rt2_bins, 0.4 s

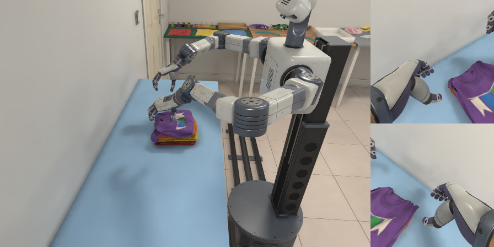R 603 -174 206, 14 24 -96, 97 15 18, 64, tips 15 7 124, 21 87 125, 4 87 125, -13 87 121, -28 90 109. L 598 95 203, 14 -23 -96, -97 14 -18, 64, tips 15 -7 124, 21 -86 125, 4 -87 125, -13 -87 122, -28 -90 109. Base. Camera 527 1089 816, -2 -84 -55, -100 2 1

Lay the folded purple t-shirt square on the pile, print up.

0 107 105 137 122 124 123 51 128 124 128 128 132 128 128 132 128 128 133 128 128 132 126 109 150 137 134 126 132 45 129 133 128 128 122 128 128 124 128 128 123 128 128 124 126 128 128 128
